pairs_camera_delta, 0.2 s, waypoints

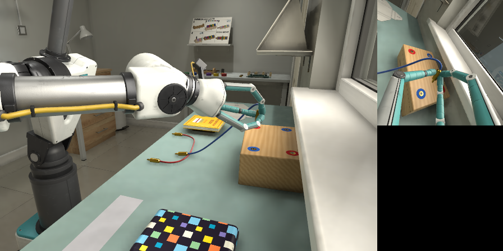R 169 -27 602, 81 19 55, 55 8 -83, 5, tips 0 -17 198, 4 2 199, -4 2 199. Base. Camera 340, 0 -95 -32

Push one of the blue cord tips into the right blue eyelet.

position x=-9 y=+9 z=-24 rotation rx=+0.1 ry=+0.9 rz=+0.3 grip=+7 thumb thumb_x=+0 thumb_y=+13 thumb_z=-4 index index_x=-19 index_y=-10 index_z=-9 middle middle_x=+19 middle_y=-10 middle_z=-9 | base forward=+0 left=+10 turn_left=+0.5
